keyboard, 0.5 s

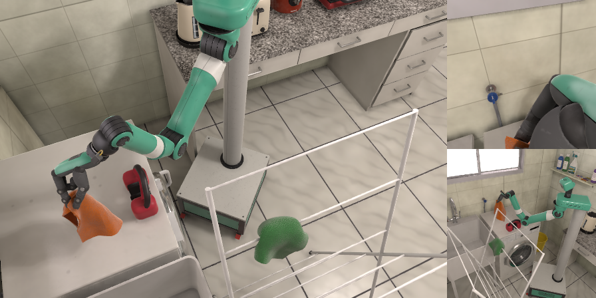R -452 960 457, -12 79 -60, -99 -3 16, 0, tips 24 39 153, 26 61 154, 9 56 79. Camera 2288, 0 83 56, 100 0 0

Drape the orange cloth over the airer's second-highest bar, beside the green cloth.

-
